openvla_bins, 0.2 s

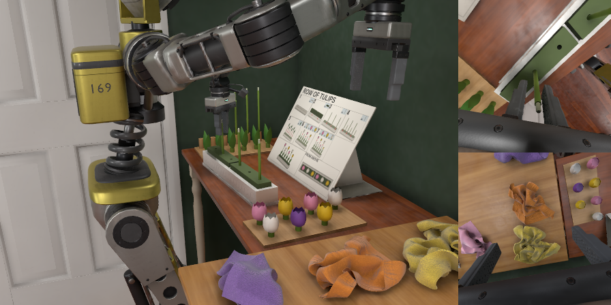R 271 -120 841, -4 96 28, -29 -28 91, 110. L -24 -75 1523, 4 95 31, -60 27 -75, 24. Base. Camera 546, -4 -95 -31

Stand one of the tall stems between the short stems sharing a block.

128 128 128 128 128 128 255 128 128 128 128 128 128 56 128 128 128
